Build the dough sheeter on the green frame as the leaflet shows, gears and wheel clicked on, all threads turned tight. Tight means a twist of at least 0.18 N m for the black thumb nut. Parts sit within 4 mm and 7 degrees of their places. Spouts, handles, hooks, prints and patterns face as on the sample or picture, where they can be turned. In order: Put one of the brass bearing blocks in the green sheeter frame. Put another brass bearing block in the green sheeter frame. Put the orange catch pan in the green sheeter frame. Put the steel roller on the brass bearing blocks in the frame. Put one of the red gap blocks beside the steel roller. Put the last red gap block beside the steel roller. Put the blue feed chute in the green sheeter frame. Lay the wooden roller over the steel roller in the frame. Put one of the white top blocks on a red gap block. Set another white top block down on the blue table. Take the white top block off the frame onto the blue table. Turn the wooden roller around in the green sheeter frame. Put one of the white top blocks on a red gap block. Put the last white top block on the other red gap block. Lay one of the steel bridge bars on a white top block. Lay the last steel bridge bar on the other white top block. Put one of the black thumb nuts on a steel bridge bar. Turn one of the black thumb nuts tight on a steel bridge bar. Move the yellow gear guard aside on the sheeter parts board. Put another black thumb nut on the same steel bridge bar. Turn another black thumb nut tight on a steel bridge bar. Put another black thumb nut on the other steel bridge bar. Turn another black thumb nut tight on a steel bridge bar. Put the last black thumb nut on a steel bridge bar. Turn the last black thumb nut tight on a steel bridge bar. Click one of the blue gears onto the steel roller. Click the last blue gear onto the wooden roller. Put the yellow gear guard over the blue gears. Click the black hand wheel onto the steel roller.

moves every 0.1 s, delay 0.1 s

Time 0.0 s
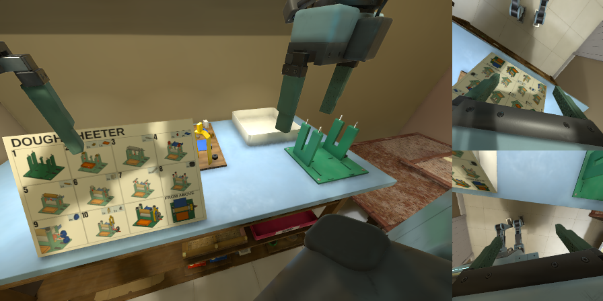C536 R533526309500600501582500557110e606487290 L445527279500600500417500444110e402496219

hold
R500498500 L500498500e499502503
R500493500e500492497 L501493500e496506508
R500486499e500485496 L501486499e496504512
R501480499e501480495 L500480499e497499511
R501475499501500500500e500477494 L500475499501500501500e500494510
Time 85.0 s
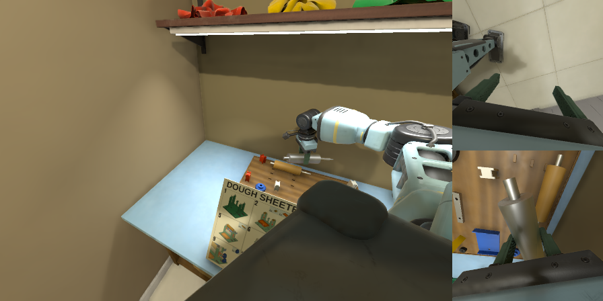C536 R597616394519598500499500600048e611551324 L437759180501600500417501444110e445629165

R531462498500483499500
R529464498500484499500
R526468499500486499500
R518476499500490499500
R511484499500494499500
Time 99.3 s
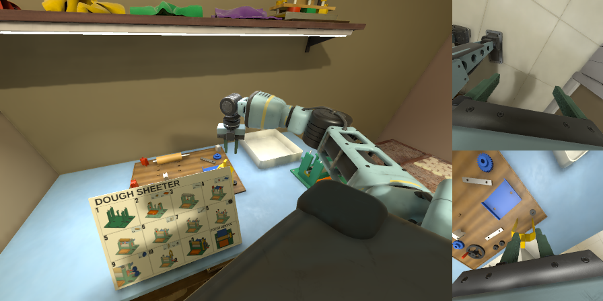C536 R506602389499600499599501487032e566550346 L436760181501600500417501444110e444629166

B523512543
R497501502 B530515555
B534518564
B536520569
B537520571
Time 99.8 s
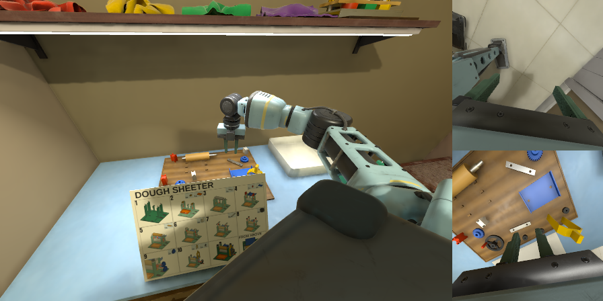C536 R506602389499600499599501487032e568550344 L436760180501600500417501444110e445629166

B536520570
B534519565
B530516557
B524512546
B517509533
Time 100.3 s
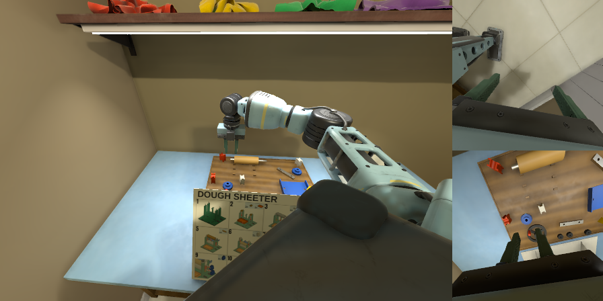C536 R506602389500600499599500487032e569550344 L437760180501600500417501444110e445629165

B509505518
hold
hold
hold
hold
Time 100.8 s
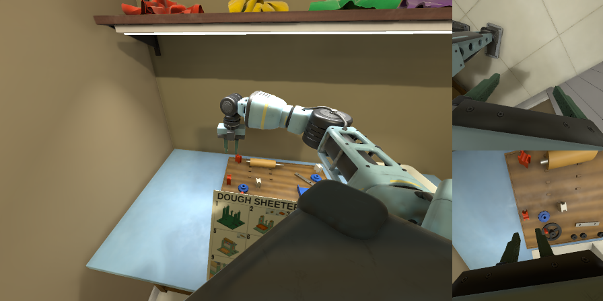C536 R506602389500600499599500487032e568550345 L436760181501600500417501444110e445629166

hold
hold
hold
hold
R499507500
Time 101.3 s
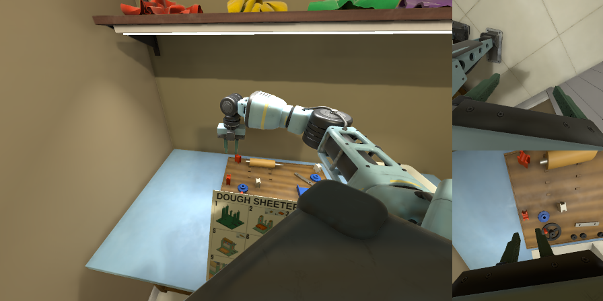C536 R506602389499600499599500487032e569550345 L437760181501600500417501444110e445629166

R498515500
R497527499
R496536499
R496543499500499500500
R495544499
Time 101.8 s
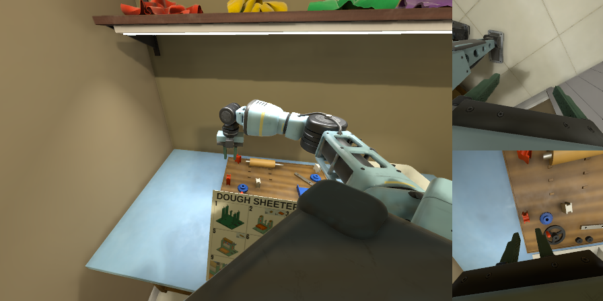C536 R505613389500600499599500487032e567555345 L437760181501600500417501444110e445629166

R496539499
R498531500501500500500e494510499
R499521500e496505500
R500513500
R500508499
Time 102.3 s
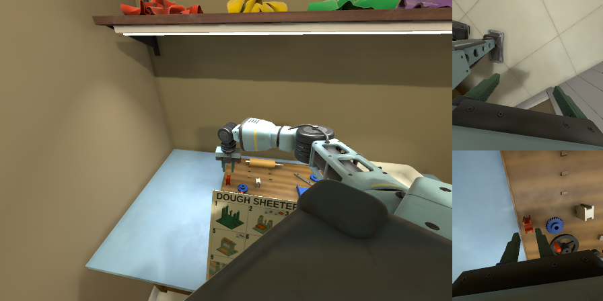C536 R503632389500600500599500488032e564563344 L436760181501600500417501444110e445629166

R499503500
hold
R500501500
hold
hold
R501507500500499500500
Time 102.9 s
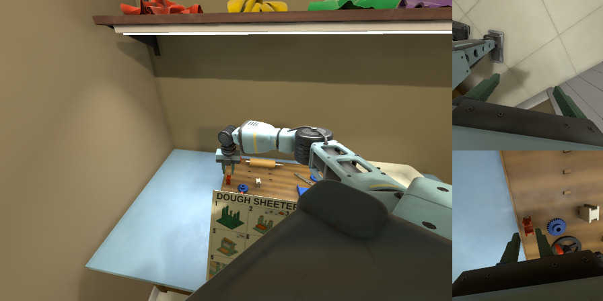C536 R503635389500600500599500488032e564564344 L437760181501600500417501444110e445629166

R502514501
R501518500
R500518500500499500500
R500514500
R500509500
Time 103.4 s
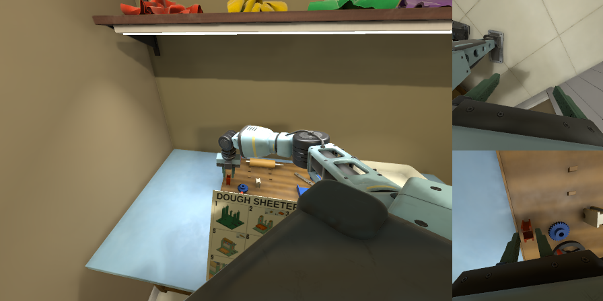C536 R503642389500600500599500490032e562567344 L437760180501600500417501444110e445629166

R500504500
hold
hold
R500500500500500500482
hold
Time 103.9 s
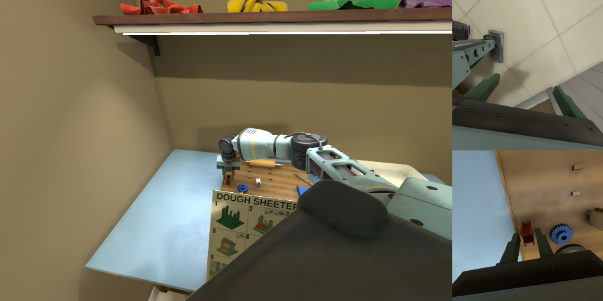C536 R504644389500600500599500490032e562568343 L437760181501600500417501444110e445629166

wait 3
R500500500500500500492
hold
hold
R501492500
R505484500500499500500
R517476501500497500500
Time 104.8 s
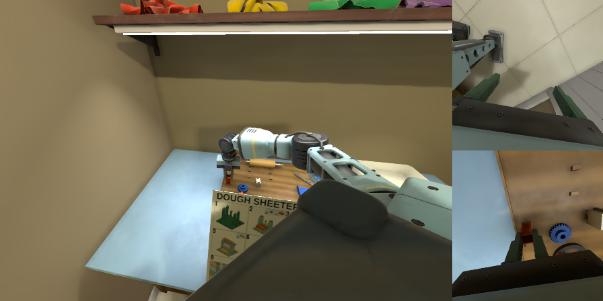C536 R504642389500600500600500490020e563568343 L437760180501600500417501444110e445629166

R530473502499496500500
R540473502499495500500
R544475502500495500500e538483493
R546477502500495500500
R547478502500495500500
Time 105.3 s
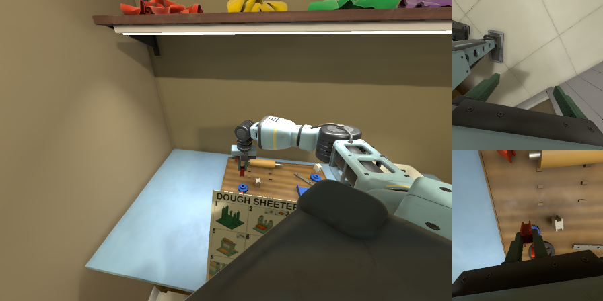C536 R523628390500600501600500498020e579560341 L437760180501600500417501444110e445629166

R547479502499495499500
R547479502499494499500
R547479503500494500500
R548478503500495500500
R548478502500495500500
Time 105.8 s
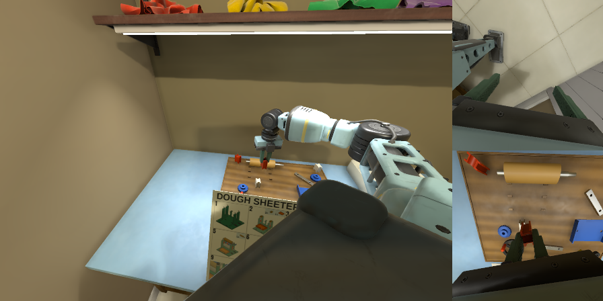C536 R549616391500600500600500509020e598555334 L437760180501600500417501444110e445629166

R547479502500495500500
R547479503500495499500
R547479503499495499500
R547479503499495500500
R547478503500495500500
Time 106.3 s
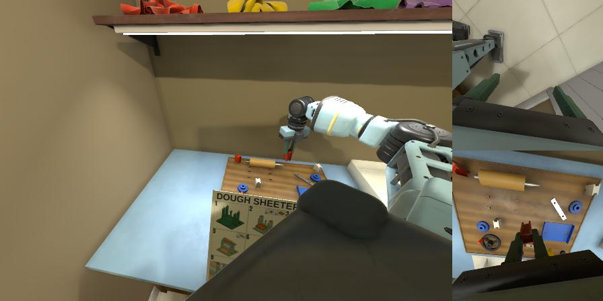C536 R578603392500600499598500520020e611551323 L437760180501600500417501444110e445629166

R547478503500494499500
R547479503500494499500
R545480502500495500500
R541482502500496500500
R530486502500497499500
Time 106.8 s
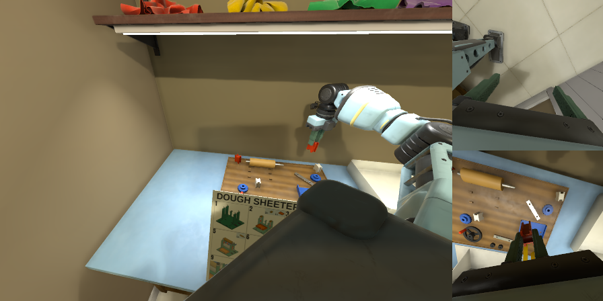C536 R601593393500600499596501529020e616549319 L437760180501600500417501444110e445629166

R518491501500498499500
R508496501
hold
hold
hold
B498499496
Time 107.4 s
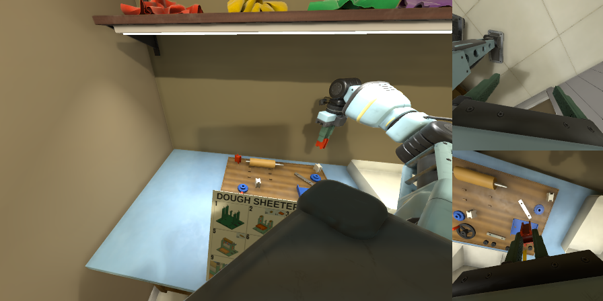C536 R608590394500600499595500531020e616549319 L437760180501600500417501444110e445629166

B492497486
B485493472
B477490457
R504500498501500501500 B470488445
B464486437
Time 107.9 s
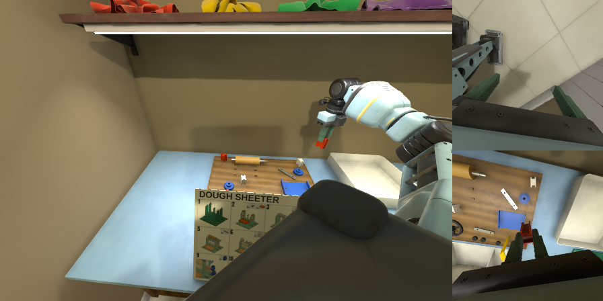C536 R608590394501600499595500531020e613549322 L437760180501600500417501444110e445629165

B462485431
B461485429
B461486430
B464487435
B469488442
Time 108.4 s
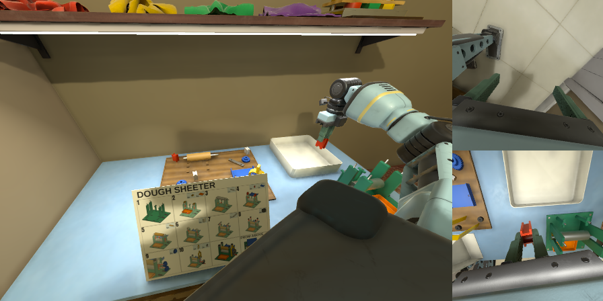C536 R608590394500600500595500531020e612549322 L436760180501600500417501444110e444629165

B475490452
B482492466
B489495481
hold
hold
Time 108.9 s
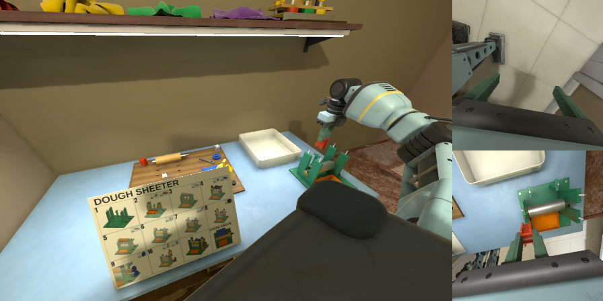C536 R608590394500600500595500531020e615549319 L436760181501600500417501444110e444629166

hold
hold
hold
hold
hold
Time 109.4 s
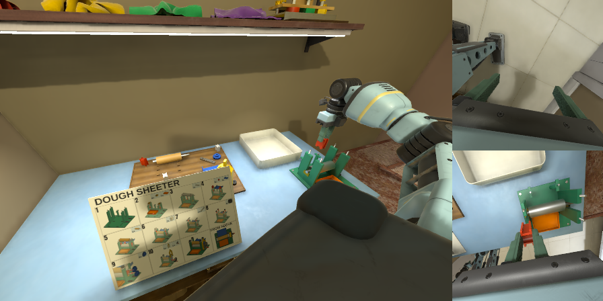C536 R608590394500600500595500531020e616549319 L436760181501600500417501444110e445629166

hold
R500507500
R499515499
R499522499
R499524500
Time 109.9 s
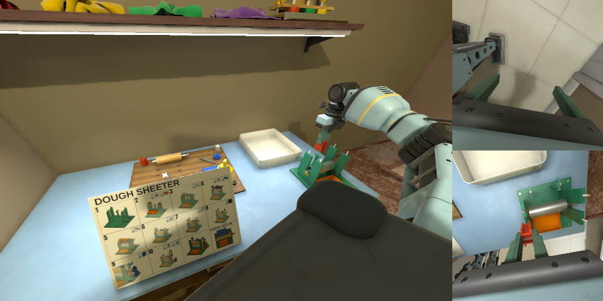C536 R608594394500600500595500531020e617549318 L437760180501600500417501444110e445629166

R499520500
R500512500
R500506500
R500504499
hold
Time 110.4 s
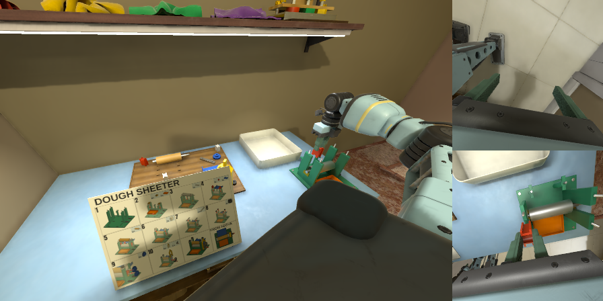C536 R607602394500600500595500531020e617550317 L437760181501600500417501444110e445629166

R500501500
hold
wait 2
R500501500500499500500
R499503501501499501500
R498505501
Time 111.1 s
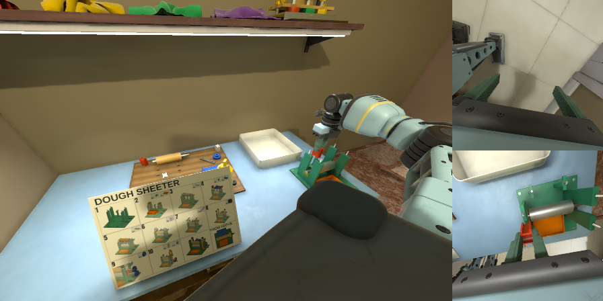C536 R607603394500600500595500532020e617550317 L437760180501600500417501444110e445629166

R499505500
R500505500
R500506500
R500506500
R500505500
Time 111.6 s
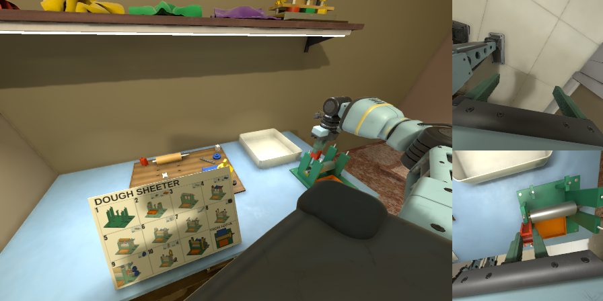C536 R607606394499600501595500532020e618550317 L437760180501600500417501444110e445629166

R500503500
hold
hold
R500507500
R500517500
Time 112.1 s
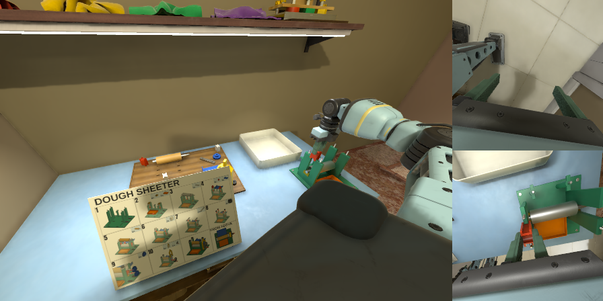C536 R607607394499600501595500532020e618551317 L437760181501600500417501444110e445629166

R500526500
R500529500
R500524500
R500515500
R499506499
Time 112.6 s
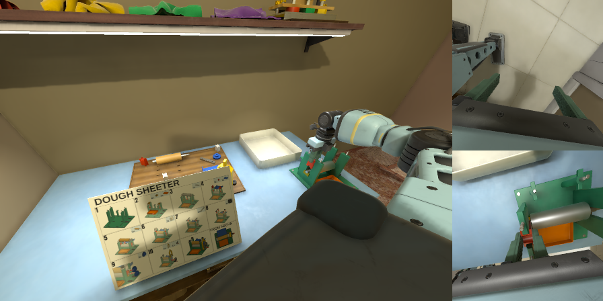C536 R607620394500600501595500532020e617552318 L437760180501600500417501444110e445629166

hold
R500500500
R500500500
hold
R500502500
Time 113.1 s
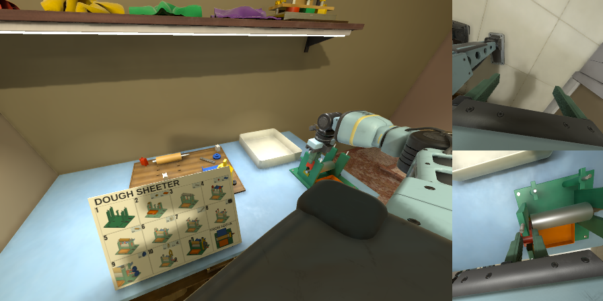C536 R607621394500600501595500532020e617553318 L437760180501600500417501444110e445629166

R500505500
R500506500
R500505500
R500505500
R500506500
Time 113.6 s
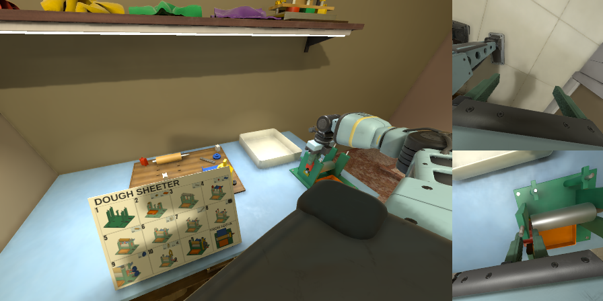C536 R607624394499600501595500532020e616553318 L437760180501600500417501444110e445629166

R500506500
R500506500
R500505500
R499505500
R499505500
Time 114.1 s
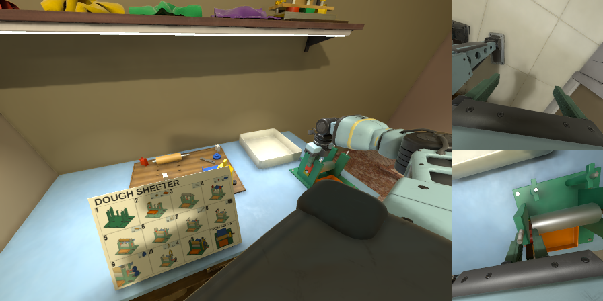C536 R607627394500600501595500532020e616554319 L437760181501600500417501444110e445629166

R500506500
R500505500
hold
hold
hold
R500501501
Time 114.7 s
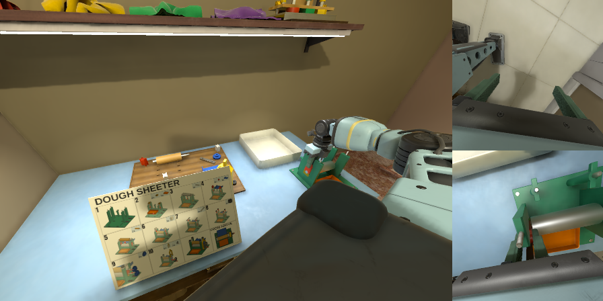C536 R607628394500600501595500532020e615554320 L437760181501600500417501444110e445629166

hold
hold
hold
R500500500500500500500
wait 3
R500500500500500500510
R500500500500500500508
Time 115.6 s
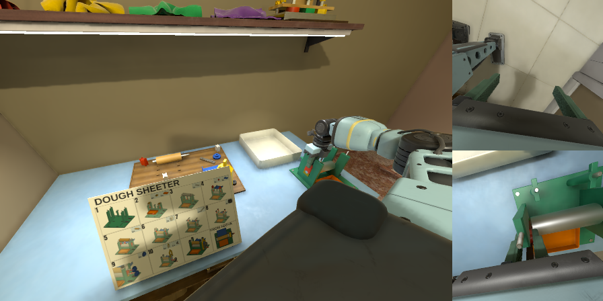C536 R607628394500600501595500532020e615554320 L437760181501600500417501444110e445629166

hold
hold
R500499500
R500494500
R500485500
R500470500
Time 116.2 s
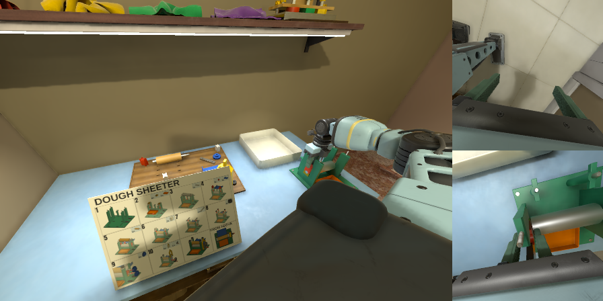C536 R607627394500600501595500532028e615554319 L437760180501600500417501444110e445629166

R499459501
R497457504502499501500
R492463510503497502500
R484476519503497502500
R476490527504498501503
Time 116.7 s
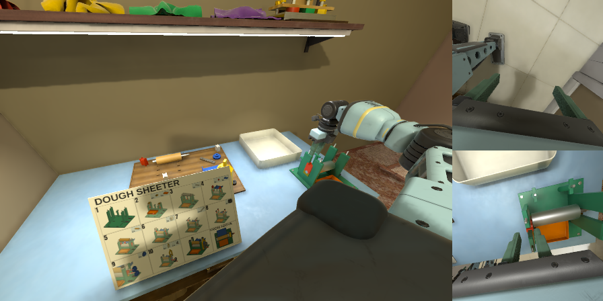C536 R604606397497600504594501535028e615551320 L436760181501600500417501444110e445629166

R471505532505497502500
R469517533505497502500
R470528529505497502500
R472534524505497502500
R476537519505497502500
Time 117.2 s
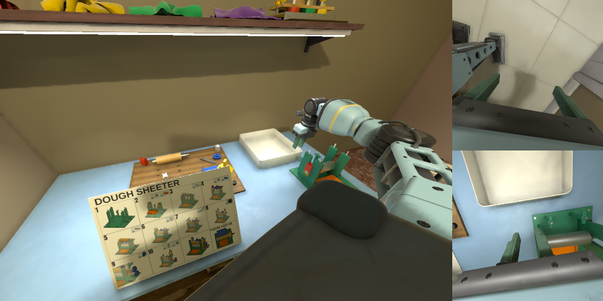C536 R589614413493599512592501540031e601557331 L437760180501600500417501444110e445629166

R480536514505497502500e485511508
R486527509504498501500
R492516505503499500500
R497508502
hold
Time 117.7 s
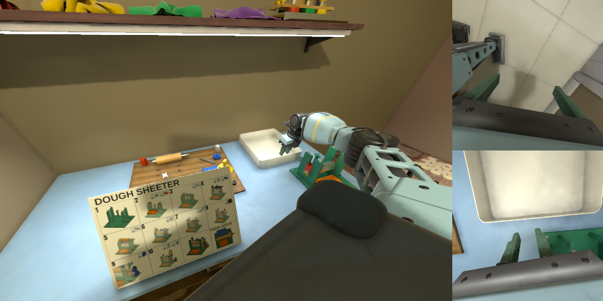C536 R581628419491598518590500543031e596561334 L436760181501600500417501444110e445629166

hold
hold
B501501503
B505502512
B509503523
B514505535
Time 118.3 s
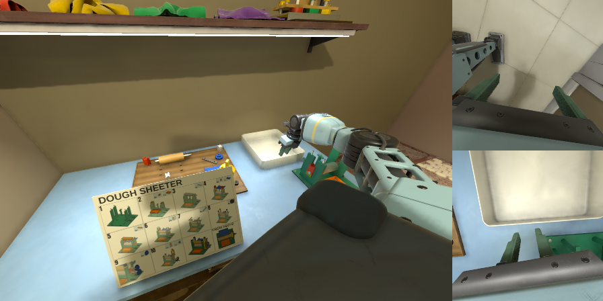C536 R580628420491598519590500543031e597561333 L436760181501600500417501444110e444630167

B518508545
B521510554
R499500500500500500500 B524511562
B527512569
B529513573
